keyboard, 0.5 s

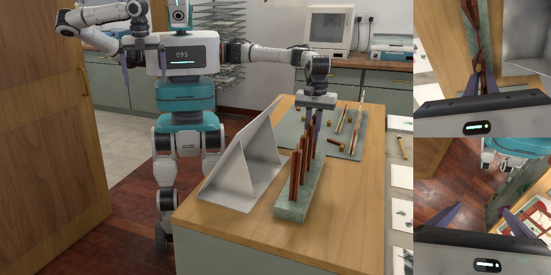R -241 334 1245, 0 100 0, 100 0 4, 128. L 357 516 1087, 0 100 0, -90 0 44, 19. Base. Camera 663, -1 42 91, 100 3 0

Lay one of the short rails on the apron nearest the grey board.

L> f54 z17
